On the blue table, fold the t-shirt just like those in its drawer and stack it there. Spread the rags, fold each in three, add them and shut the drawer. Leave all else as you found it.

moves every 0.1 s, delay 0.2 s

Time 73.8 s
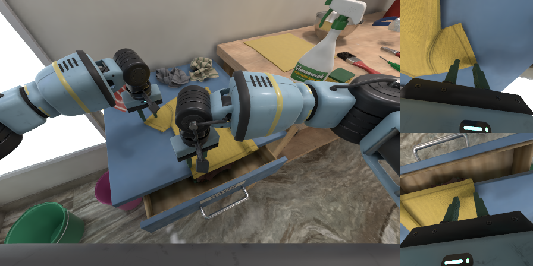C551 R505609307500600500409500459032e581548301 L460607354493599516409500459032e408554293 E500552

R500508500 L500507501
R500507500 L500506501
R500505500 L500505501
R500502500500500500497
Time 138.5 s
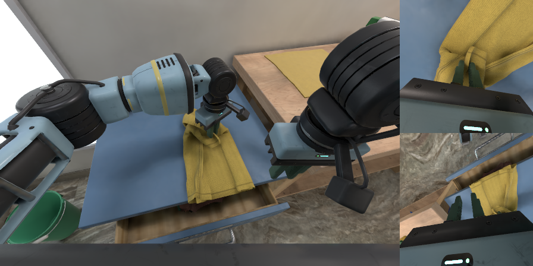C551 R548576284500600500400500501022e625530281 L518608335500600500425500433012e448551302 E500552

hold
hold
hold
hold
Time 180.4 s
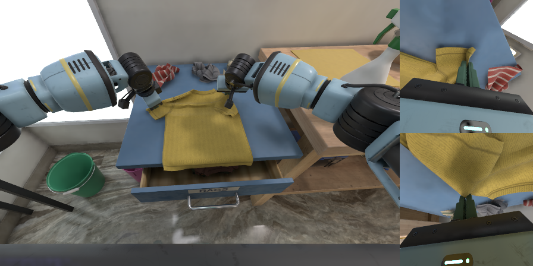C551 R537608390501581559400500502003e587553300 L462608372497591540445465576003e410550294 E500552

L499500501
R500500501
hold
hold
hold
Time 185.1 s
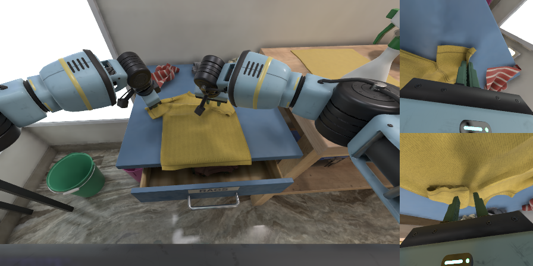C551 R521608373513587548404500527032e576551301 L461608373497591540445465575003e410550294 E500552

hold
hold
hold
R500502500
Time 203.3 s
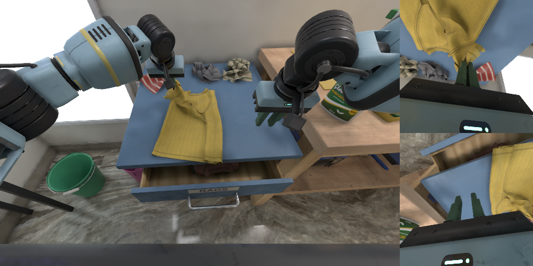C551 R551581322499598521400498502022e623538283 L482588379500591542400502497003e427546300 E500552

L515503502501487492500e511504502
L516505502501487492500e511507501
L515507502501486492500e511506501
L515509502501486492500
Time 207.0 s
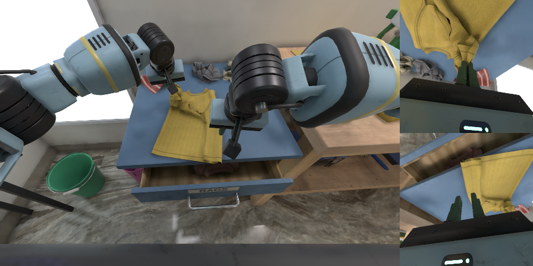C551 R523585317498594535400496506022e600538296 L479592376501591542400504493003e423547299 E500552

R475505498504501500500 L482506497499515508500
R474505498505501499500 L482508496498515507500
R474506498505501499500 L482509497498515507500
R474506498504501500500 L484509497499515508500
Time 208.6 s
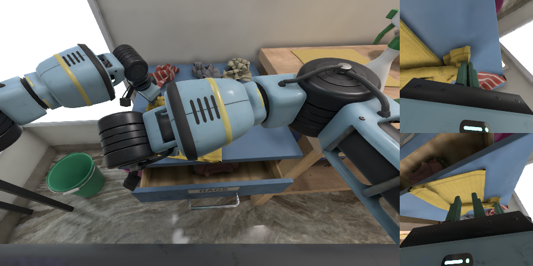C551 R483595315506584555401498513025e555542301 L459605373497593537423474558003e410550295 E500552

hold
hold
R496502502499500500503
R491504504498500500505
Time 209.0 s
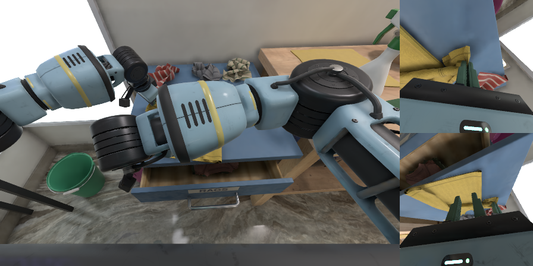C551 R481596315505583556401498513025e553542300 L459606373497593537425474560003e410550295 E500552

R487507505497499500500
R485510505496499500500
R486512505496499499500
R489512505496499499504
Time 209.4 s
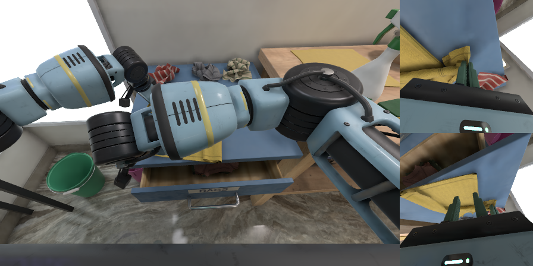C551 R477598317505585553401498512030e550543300 L459606373497593537425474560003e410550295 E500552

R492513506496498500500
R494514506497499500500
R496515505498499500500
R498515505
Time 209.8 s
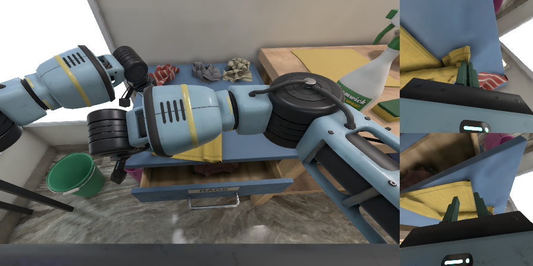C551 R472604320505588547401500511034e546547298 L459606373497593537425474560003e410550295 E500552

R499513504
R500510502
hold
hold
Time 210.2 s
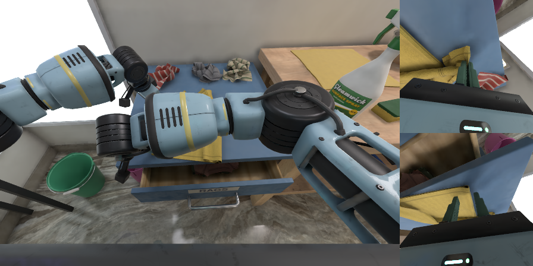C551 R472609321505588546400500510034e545549298 L459606373497593537425474560003e410550295 E500552

hold
R500500501
R500501501
R500502501
R500503501
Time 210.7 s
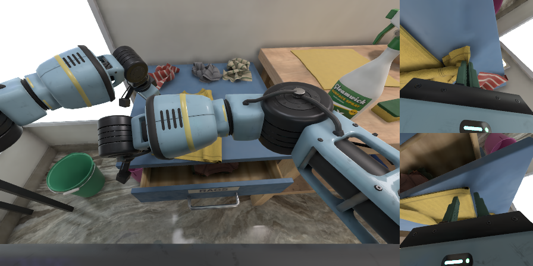C551 R472610322505588547400500510034e545550298 L459606373497593537425474560003e410550295 E500552

R500503501
R500502501
R500502501
R500503501
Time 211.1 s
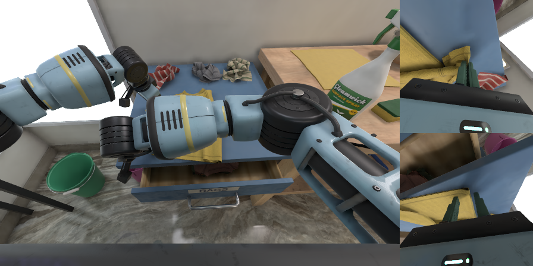C551 R472611322505588547400500510034e545550298 L459606373497593537425474560003e410550295 E500552

R500503501500500500495
R500502501
R500503502
hold
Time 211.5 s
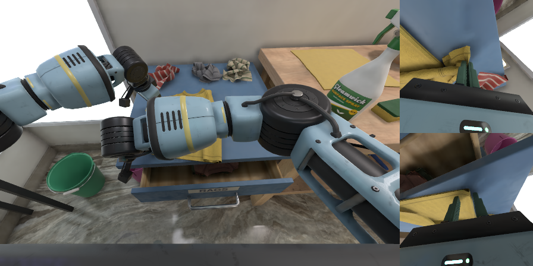C551 R472612323505588547400500510029e545551298 L459606373497593537425474560003e410550295 E500552

R500502501500500500495
hold
R500503500
hold
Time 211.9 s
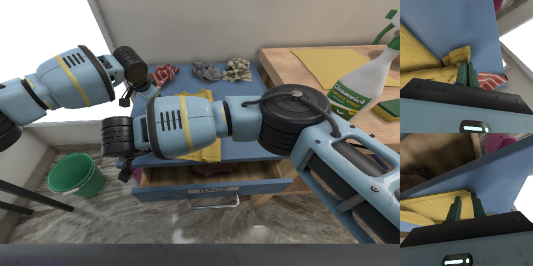C551 R472612323505588547400501510025e545551298 L459606373497593537425474560003e410550295 E500552

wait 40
R500503501
hold
hold
hold
R500503500
hold
R500503500500500501492
hold
hold
hold
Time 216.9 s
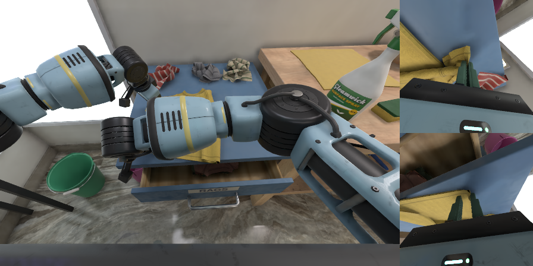C551 R472612323505588547400500510017e545551298 L459606373497593537425474560003e410550295 E500552

R500503500499500500497
hold
hold
hold
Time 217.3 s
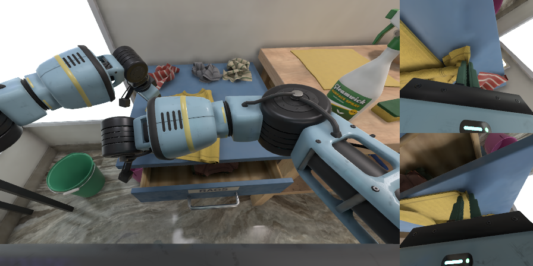C551 R472612323505588547400500510014e545551298 L459606373497593537425474560003e410550295 E500552

R500503500500500501495
hold
hold
hold
R500503500500500500495
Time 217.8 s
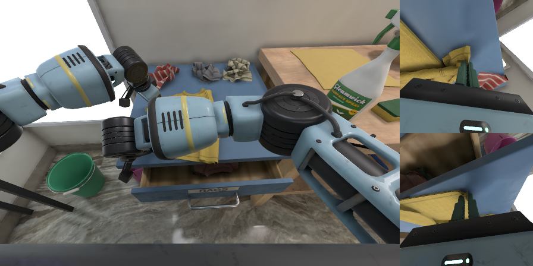C551 R472612323504588547400500510009e545551298 L459606373497593537425474560003e410550295 E500552

hold
hold
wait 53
R500500498
R501497496499501500500 L500499501
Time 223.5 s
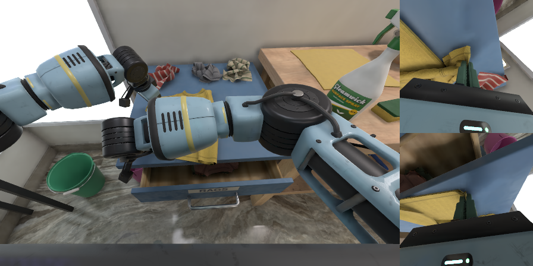C551 R472612323504588547400500510003e545551298 L459606373497593537425474560003e410550295 E500552

R502494494 L500497502
R503491492499500500500 L501496502
R503492491499499500500
R503494490499498500500 L501499502
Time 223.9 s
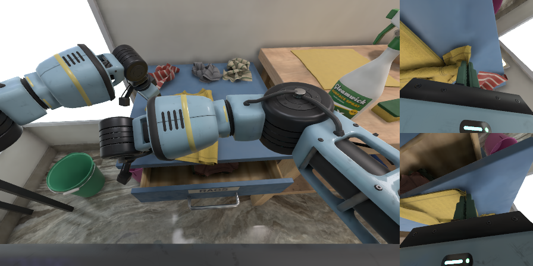C551 R472610321505588547401500511003e546550298 L459605374497593537425474560003e410550295 E500552

R503497489498496500500 L501500503
R504498489498495500500 L502500503
R504499488498494500500 L501500503
R505499488498494500500 L500500503
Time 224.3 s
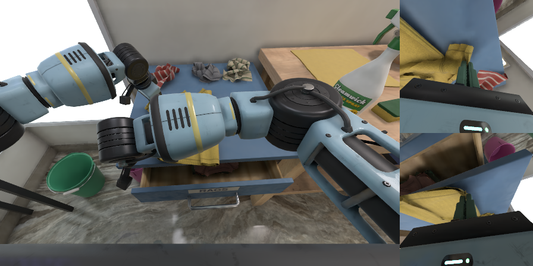C551 R474608316502589545400500505003e549548299 L460604375497593537425474560003e412550295 E500552

R505499487498494500500 L500500504e503496502
R505499487498494500500 L501501504
R505500490499495499500 L501500504
R504500493499497499500
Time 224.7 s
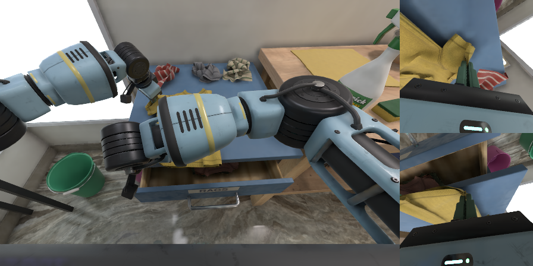C551 R476607311499591543400500497003e551548300 L460604376497593537425474560003e413549296 E500552

R502500496499499500500 L500500501
hold
hold
hold
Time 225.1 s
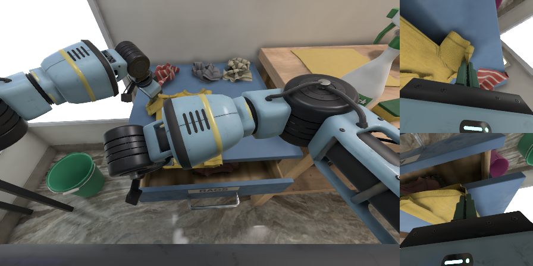C551 R477607308497591541400500493003e554548300 L460604377497593537425474560003e414548296 E500552

hold
R500499500500499501500 L502496500500497499500
R501498500500499503500 L504491500501493498500
R502496500500499505500 L507486500501490496500
R502496499500499507500 L508485500501488495500
R502496500500499507500 L510484501501487494500
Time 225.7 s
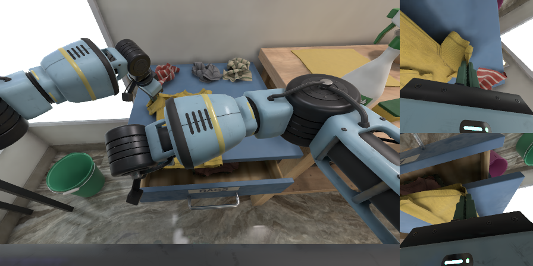C551 R477606308495591541400497493003e556548301 L461602377497593538420475555003e414547296 E500552

R502496500499498507500 L511486501501486494500
R503496500499498506500 L511488500501486495500
R503496500500499506500 L512490500502486495500
R504496500499499506500 L512491501502486494500
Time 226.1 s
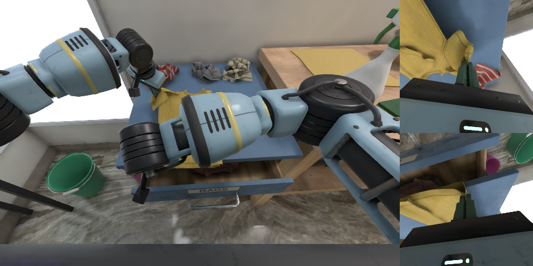C551 R478604308486590541401488491003e561548301 L465596377498592538410481540003e416546297 E500552

R504497500499499506500 L513492501501487493500
R505497500499498505500 L514493501501487493500
R505497501499498505500 L514493501501487493500
R506497501499499505500 L515494501502487493500e509496503
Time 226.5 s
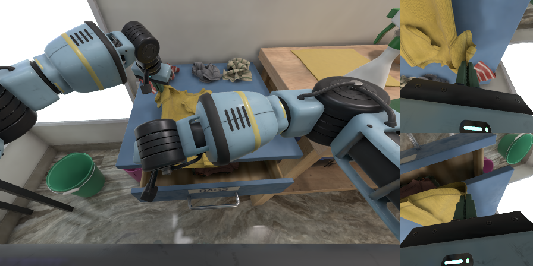C551 R480603308477589540403480489003e568549302 L470592377498592540403489521003e419545298 E500552

R506498500498499506500 L515495502502486493500
R506498500498499506500 L515496501501486493500
R506499500499499505500 L515498501501487493500
R505499500499498505500 L515499501502487493500
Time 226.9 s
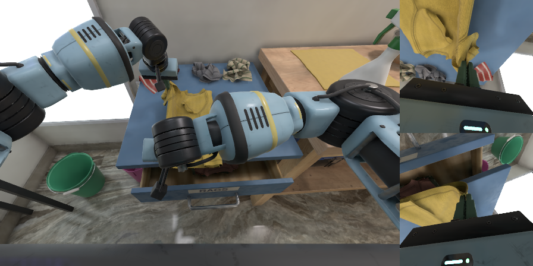C551 R482602309469587538405472488003e575551301 L476589378499591541400499501003e423544300 E500552

R505501501499498505500 L515502501502487493500
R506502501498499506500 L516504501501487493500
R507502500498499506500 L516506501501488492500
R507502500498498505500 L516507501502488492500
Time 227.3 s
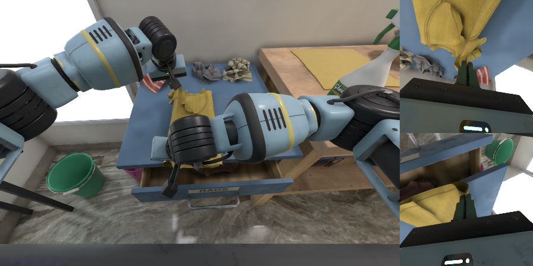C551 R485602309461585535408463486003e583554300 L484589378501590543403511479003e429546301 E500552

R506503500498498505500 L515507501502487492500
R506504500498499505500 L516508501501487492500
R506504500499499506500 L515510502501487493500
R506504500499499506500 L514510501501487493500
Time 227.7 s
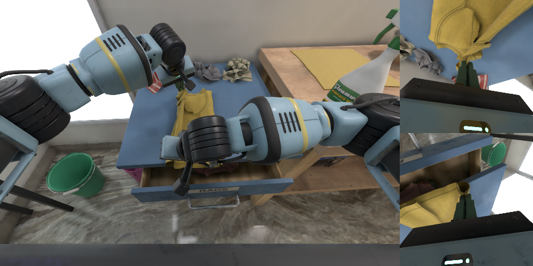C551 R488603309454583532411456486003e591557298 L490592378503589545410523462003e433550301 E500552

R505505500498498505500 L512510501502488492500e507506501
R505505500497498505500 L511512501502488492500e505505500
R505506500497498506500 L511514501501488492500e507508500
R505506500497498506500 L511515501501488492500
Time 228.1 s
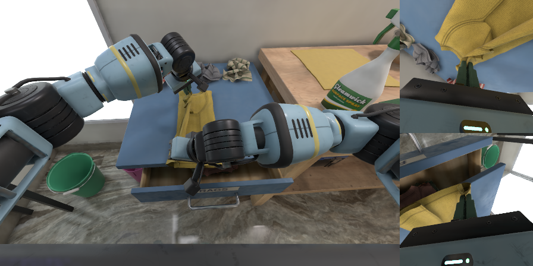C551 R490605309447579529416449485003e597560295 L496597379505588547422533447003e437552301 E500552

R504506500497498506500 L510516500501489492500
R503505500498499505500 L508513500501491494500
R502504500498499503500 L505509501501494496500
L502505501500497498500
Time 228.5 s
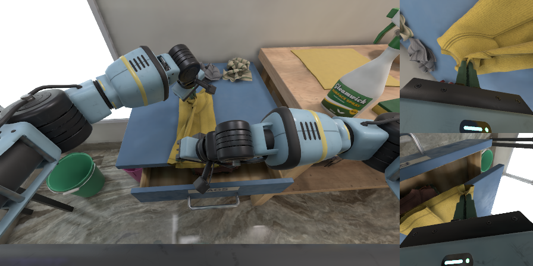C551 R492607309440576525420442485003e602563293 L500602379506587549435541436003e439556301 E500552

L500502500500499499500
L500500500
hold
hold
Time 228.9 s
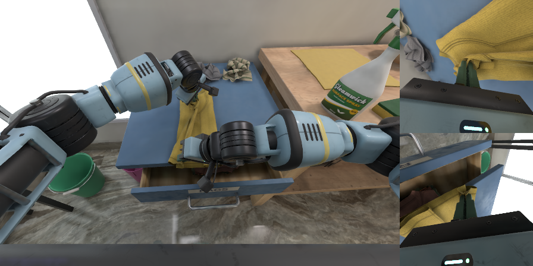C551 R492608309438575524422439485003e603564292 L502605379507587549440543433003e440558300 E500552

hold
L499500499
L497501497500502501500
L495501496500504502500
L493501495501504503500
L493501495501504503500
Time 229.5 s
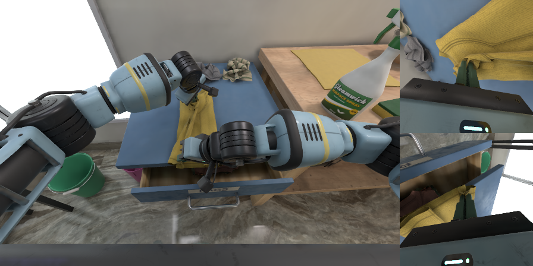C551 R492608309438575523422440485002e603564292 L501605378507587549438543434003e438558300 E500552

L493502497500505503500
L493502498500505503500
L493502499500505503500
L492502500500506503500
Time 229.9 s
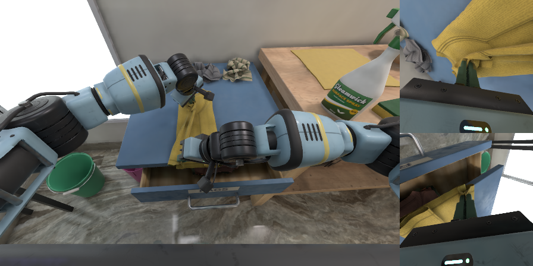C551 R492608309438575523422440485002e603564292 L498605376507587550432540439003e434558300 E500552

L492502501501506503500
L493501501501504502500
L495501501500503502500
hold
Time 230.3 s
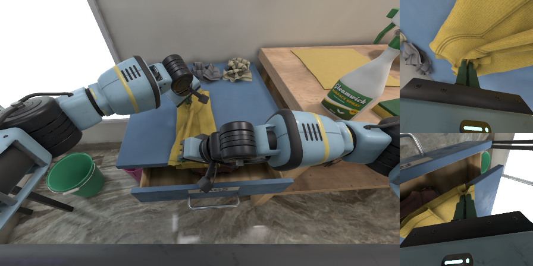C551 R492608309438575523422440485002e603564292 L495606376507586550425538445003e431558299 E500552

hold
hold
hold
R500500500500500500517 L500501500500500500519
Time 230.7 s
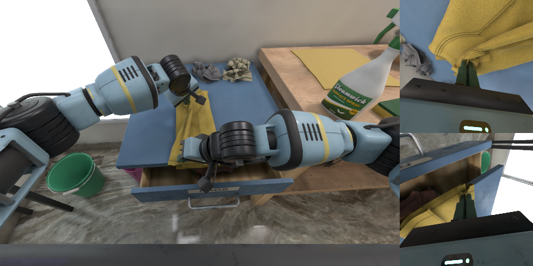C551 R492608309438575523422440485002e603564292 L494606376507587550424537447003e431558299 E500552

hold
hold
L499500500
hold
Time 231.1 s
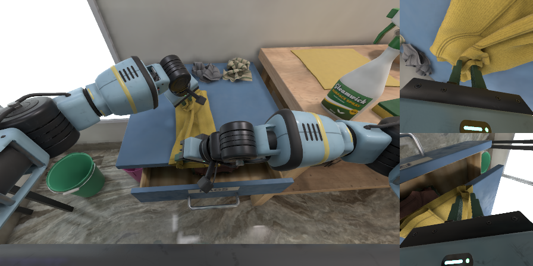C551 R492608309438575523422440485019e603564292 L494606376507587550424537447022e431558299 E500552

hold
hold
R504495497 L500493498
R509489495 L500484495
R514484494 L499477493e493486501
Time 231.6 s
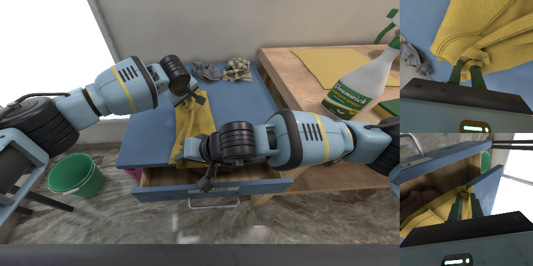C551 R492608309438575523422440485019e603564292 L494606376507587550424537447022e431558299 E500552

R519482495500500499500 L498474493500501501500
R522481497500501495500 L495477494498505503500
R523483499499502491500 L494481494497509505500
R524485500498503489500 L491482495497511507500
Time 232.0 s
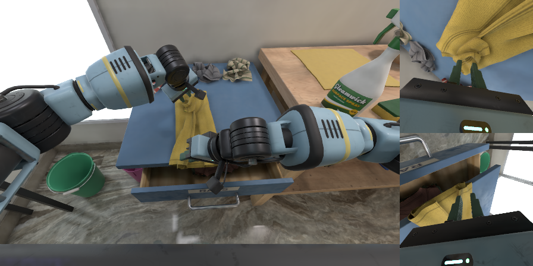C551 R499601307439576524421441486019e610558290 L493596373507587549423536448022e427552300 E500552

R526486501498503488500 L489483495497511508500
R528485502499503488500 L487484494496511507500
R528485503499503489500 L486485494496511507500
R529487504498503489500e507477496 L484487494497511507500
